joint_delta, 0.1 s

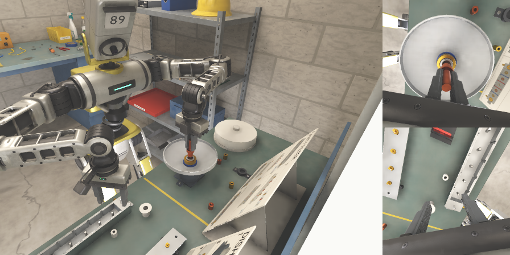R joints 94 63 -90 117 -87 93 109, 388 -257 133, 0 0 -100, -82 -57 0, 60. L joints 101 27 -94 105 100 -89 -12, 403 64 154, 0 0 -100, 100 2 0, 15. Torso joints 422. Base. Camera 824 -459 668, -53 65 -54, 76 65 4

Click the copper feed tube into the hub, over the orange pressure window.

L498501499499497501498485
